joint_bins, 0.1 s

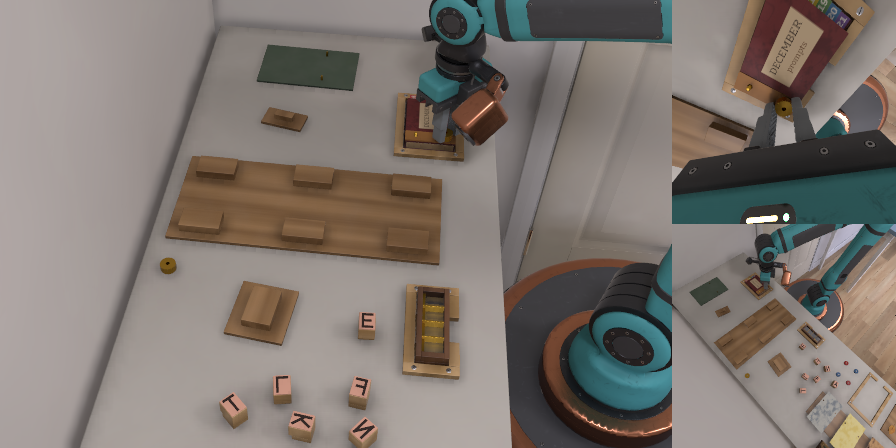R joints 51 -18 129 0 69 -161, 304 -304 40, 0 0 -100, -94 -34 0, 21. Camera 795 606 906, -22 -64 -73, -95 30 2

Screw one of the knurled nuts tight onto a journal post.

128 128 128 128 128 170 1
